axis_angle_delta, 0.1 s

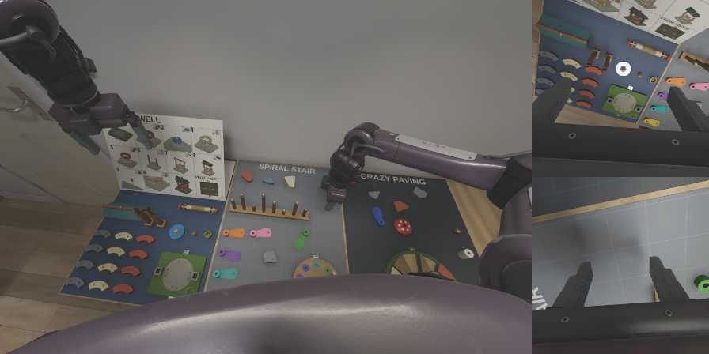R 434 -278 56, 0 0 -100, -94 35 0, 65. L 497 278 345, 0 0 -100, 0 -100 0, 110. Base. Head -8 56. Camera 127 -10 704, 55 -8 -83, -14 -99 0

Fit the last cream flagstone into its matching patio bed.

right position: 4.1 3.4 0.0; rotation: -0.01 0.06 1.00 1.7
left position: 0.0 0.0 0.0; rotation: -0.43 -0.89 0.16 0.1
base: 0.0 0.0 0.0
head: -0.1 0.0
